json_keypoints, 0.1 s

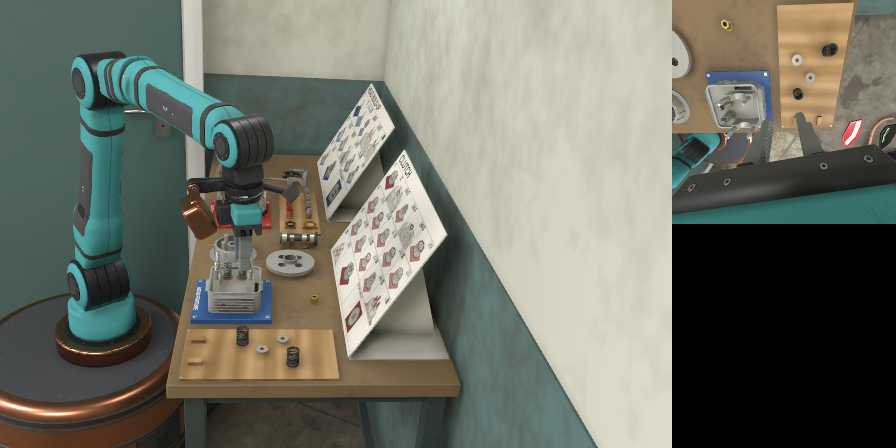R 383 -608 163, 0 1 -100, 7 -100 -1, 33. Camera 265 -1710 776, 23 87 -44, 97 -22 7
{"arm": {"points": [383.4, -609.4, 283.1, 381.6, -581.8, 163.4, 385.2, -634.6, 162.8]}}

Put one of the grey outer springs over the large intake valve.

{"arm": {"points": [380.7, -638.6, 238.4, 375.8, -612.5, 118.4, 385.0, -664.6, 118.4]}}
